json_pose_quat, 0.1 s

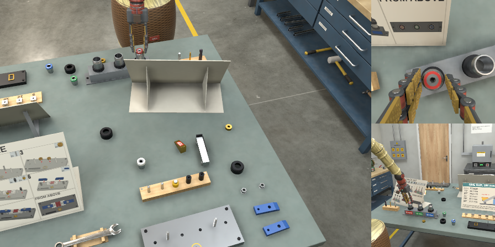R 504 -165 132, 31 -10 -95, -30 -95 1, 42. Base. Camera 1791 -471 1146, -59 26 -76, 36 93 4
{"arm": {"position": [0.504, -0.165, 0.132], "rotation": [0.028, 0.975, -0.150, 0.162], "gripper": 0.042}, "base": [0.000, 0.000, 0.000]}

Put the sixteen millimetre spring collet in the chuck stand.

{"arm": {"position": [0.504, -0.165, 0.139]}}
